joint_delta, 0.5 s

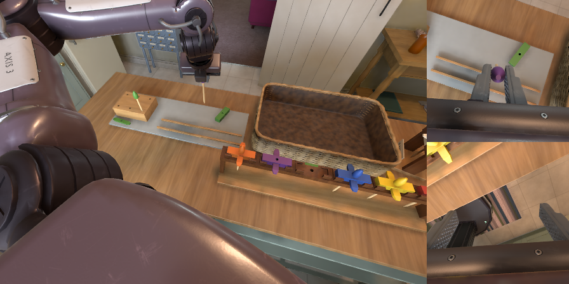R joints 140 50 -141 93 -80 29 122, 496 -364 1175, 0 0 -100, 0 -100 0, 110. L joints 123 66 -116 111 -83 -18 -13, 525 391 1159, 42 31 -85, 58 -81 -1, 17. Torso joints 839. Base. Head 36 54. Camera 115 44 1542, 47 35 -81, 59 -80 0

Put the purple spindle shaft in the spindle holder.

R501501500501500499500500 L630203377541545719843483 B500500500
